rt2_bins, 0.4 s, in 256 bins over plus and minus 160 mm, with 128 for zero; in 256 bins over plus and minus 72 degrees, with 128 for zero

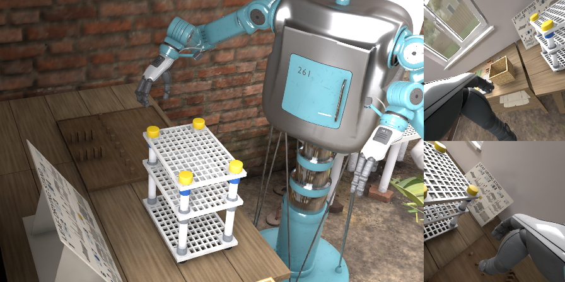R 383 -406 282, 0 1 -100, 98 -22 0, 60, tips 15 9 124, 21 84 125, 4 84 125. L 387 272 309, 0 0 -100, -100 0 0, 96, tips 15 12 123, 21 -106 124, 4 -106 125. Base. Camera 1481 523 1037, -71 -46 -53, -58 81 7

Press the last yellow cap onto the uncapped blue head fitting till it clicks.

0 123 125 115 128 128 128 95 128 128 128 128 128 128 128 128 128 128 128 128 128 128 128 0 128 128 128 128 128 128 128 128 128 128 128 128
